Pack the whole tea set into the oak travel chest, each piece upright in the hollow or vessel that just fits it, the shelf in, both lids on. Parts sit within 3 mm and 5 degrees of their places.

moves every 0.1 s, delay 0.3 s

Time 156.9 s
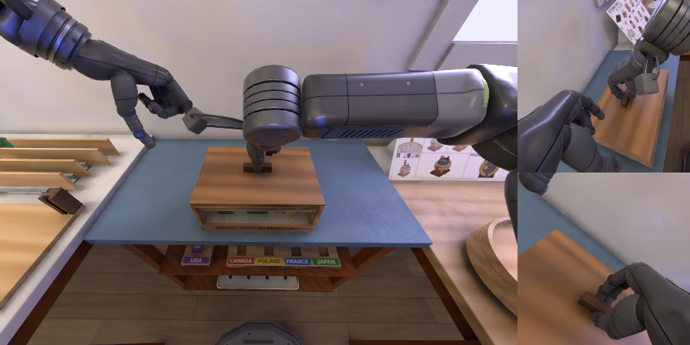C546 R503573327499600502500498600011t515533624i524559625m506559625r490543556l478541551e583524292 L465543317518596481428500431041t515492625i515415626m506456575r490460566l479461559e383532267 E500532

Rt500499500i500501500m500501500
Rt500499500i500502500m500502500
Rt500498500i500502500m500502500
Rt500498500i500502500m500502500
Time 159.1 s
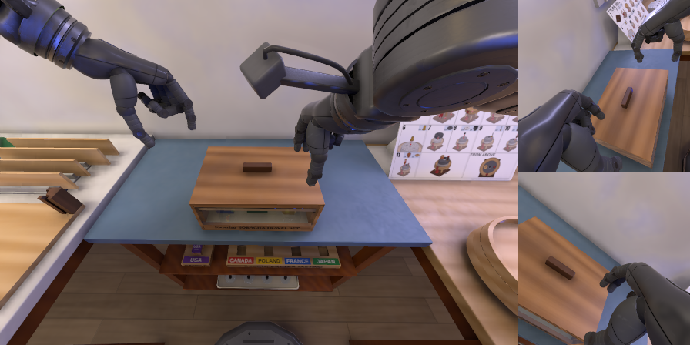C546 R525554309499600502500498600070t515504625i524589626m506589626r490540566l479539560e604517277 L465543317518596481428500431041t515492625i515415626m506456575r490460566l479461559e383531267 E500532

hold
hold
hold
hold
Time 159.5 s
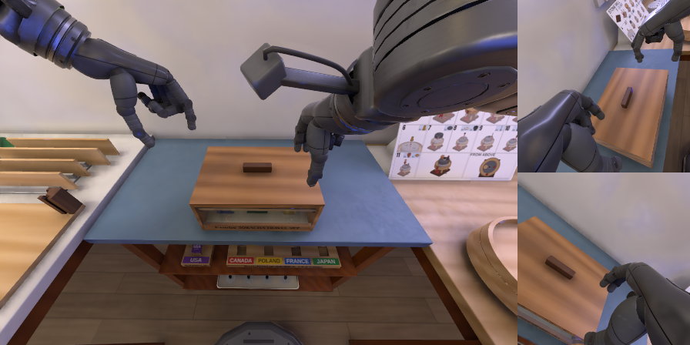C546 R525554309499600502500498600070t515504625i524589626m506589626r490540566l479539560e604517277 L465543317518596481428500431041t515492625i515415626m506456575r490460566l479461559e383531267 E500532

hold
hold
hold
hold
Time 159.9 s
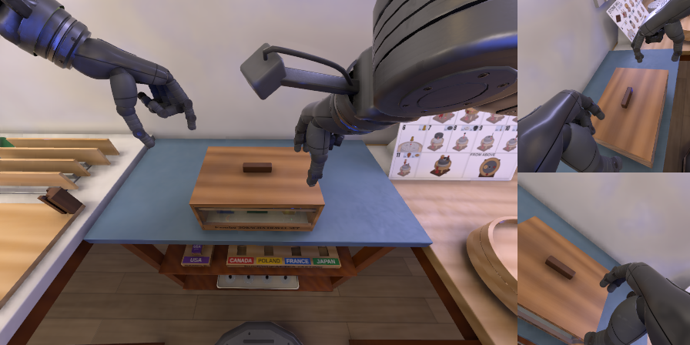C546 R525554309499600502500498600070t515504625i524589626m506589626r490540566l479539560e604517277 L465543317518596481428500431041t515492625i515415626m506456575r490460566l479461559e383531267 E500532

done
